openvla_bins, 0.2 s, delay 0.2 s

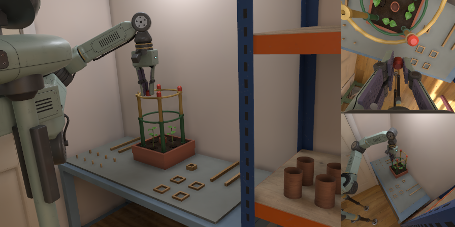R -84 -86 1209, 8 97 24, 92 2 -38, 15. Base. Camera 543, -7 -96 -25

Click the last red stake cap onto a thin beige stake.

115 122 156 128 128 128 0 128 128 128
